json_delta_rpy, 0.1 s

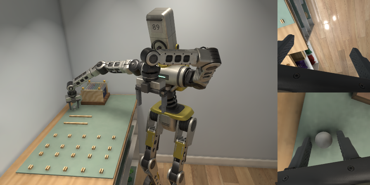R 229 -751 29, -10 -18 -98, -87 50 0, 50. L 500 197 431, 0 0 -100, 0 100 0, 110. Base. Camera 1169 655 860, -72 -56 -41, -60 80 -4

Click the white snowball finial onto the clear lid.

{"right": {"grip": 0.09}}
